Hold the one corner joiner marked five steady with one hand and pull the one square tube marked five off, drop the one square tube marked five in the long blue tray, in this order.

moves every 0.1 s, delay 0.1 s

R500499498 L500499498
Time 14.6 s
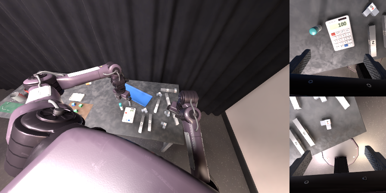C553 R550643315500600500587500451110e553622231 L462655355500600500587500451110e403570314

B502501501
B507504503
R501500500 B514508506
B522511508
B528515511
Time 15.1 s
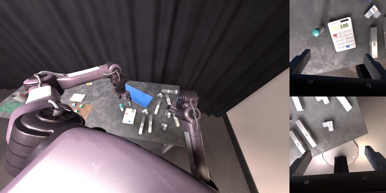C553 R550643316500600500587500451110e553622232 L461655356500600500587500451110e404570315

B534518513
B539521515
B542523517
B545525519
B548526519
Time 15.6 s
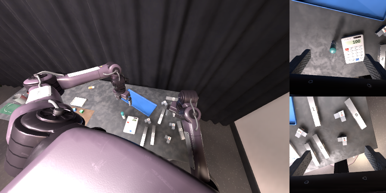C553 R550643316500600500587500451110e553622228 L461655356500600500587500451110e404570312

B549526519
B548526520
L501499499 B547526519
B546525518
B543523517
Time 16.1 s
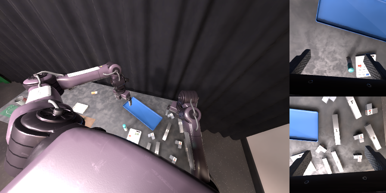C553 R550643315500600500587499451110e553622227 L461655355500600500587500451110e404570311

B539521516
B534518514
B528515511
B522512509
B516509506
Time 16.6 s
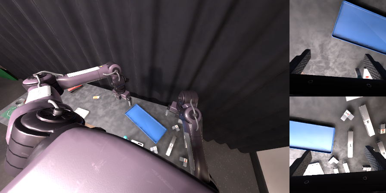C553 R550643314500600500587499451110e553622228 L461655354500600500587500451110e403570312

B508504503
hold
hold
hold
hold
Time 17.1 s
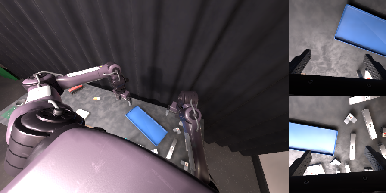C553 R550643315501600500587500451110e553622231 L462655355500600500587500451110e403570314

hold
hold
hold
hold
hold
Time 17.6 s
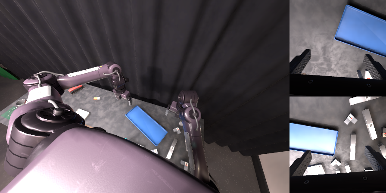C553 R550643315500600500587499451110e553622231 L462655355500600500587500451110e403570314

hold
R503500499500501500466 L508499498501502500460
R507500500500503500500 L518500497502504499460e509501508
R514501501501505500500 L532500494503507498460e514499513
R520502501501508500500 L545499492504511497500e520499517
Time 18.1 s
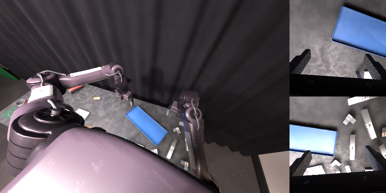C553 R552643316501600500586499449110e554622231 L467655355501600502585500447110e405570315

R526502501501511500500 L551499490504513497460e525501519
R530503502501513499500 L553499490504513497465e528505518
R532504502501514499500 L553499490504513496500e530505517
R532504502501515499500 L553500490505514496500e529506515
R532504502501516499500 L553500490505515495500e532508513
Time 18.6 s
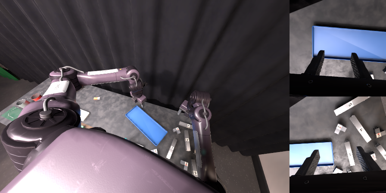C553 R567646317501600501572500430076e558622231 L495655350509599508569500428054e418571325

R533504502501516499500 L554499489504515495500
R532504502501516499500 L554499489504516494500
R532505503501517499500 L555500489504517494500
R533505502501518499500 L553500489503517494500
R532505502501519499500 L552499490503516493500
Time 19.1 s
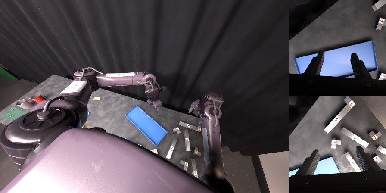C553 R585649320504600502546500411076e564620233 L525656345522597511544500410054e435577330

R530505502500519498500 L549499490503516492500
R529506502500518498500 L547499489502517492500e528501503
R527506501501518498500 L544499490502517493500e528501502
R525506501501519498500 L542498491502517493500e526503500
R523506501500519499500 L540499490501517492500e525502499
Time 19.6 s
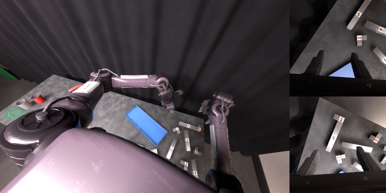C553 R601652321507600501511500401076e570617237 L551656340537593505513500401054e451579332

R522505501500518499500 L538499490500517492500e525502498
R520506501500518498500 L535499491500517492500
R518506500500517498500 L532499491499516493500
R514505500500515498500 L528499491499516493500
R510503500500512499500 L525499492499515493500
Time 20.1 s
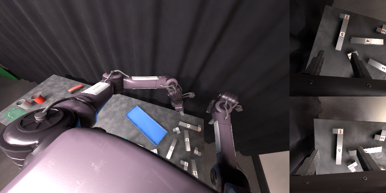C553 R613656322509600498476500403076e574614241 L572656335549587490480500402054e464580330

R506502500500508499500 L517499494499511495500
R503501499500505499500 L509498496499507497500
L503498497
hold
L499499499
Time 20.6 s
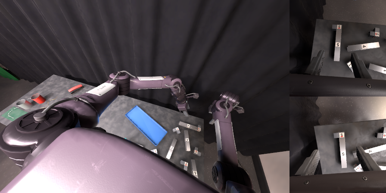C553 R615657322510599496465500406076e575613242 L578656333552583481466500406054e471580329

R499499499
hold
hold
L498499498
R498498498
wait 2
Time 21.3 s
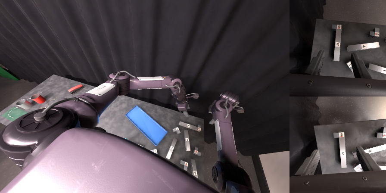C553 R615657322510599496465500406076e575613242 L578656333552583481466500406054e471580329

hold
hold
R500502499e499502504 L499503499e503502500
R499509499e499508504 L499509499e503509500
R499516499e499515504 L499516499e503516499
R499521499e499518504 L499522499e504521499
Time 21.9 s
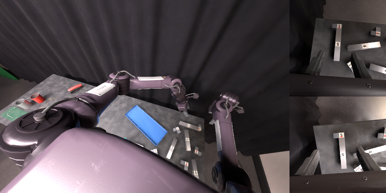C553 R615657322510599496465500406076e575612242 L578656333552583481466500406054e471579329

R499526499e498519504 L499526499e504523498
R499523499e498519504 L499523499e504522498
R499519499e499518504 L499519499e503520499
R499518499e500517504 L499518498e503519500
R499518499e500518504 L498518498e503519500
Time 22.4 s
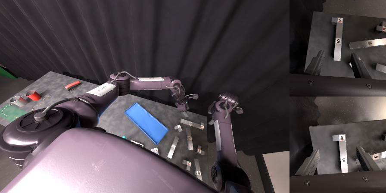C553 R615659322510599496465500406076e575612242 L578658333552583481466500406054e471579329

R499519499e500518504 L499519499e503520499
R499519499e500518504 L499520500e504520499
R499519499e500518504 L499520499e503520499
R499519499e500518504 L499518499e503520499
R499516499e500518503 L499516499e503519500
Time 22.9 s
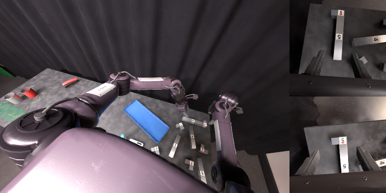C553 R615659322510599496465500406076e575612242 L578658333552583481466500406054e471579329

R500511499e502516503 L499511499e502516501
Re501508504 L499504499
hold
R499499499
hold
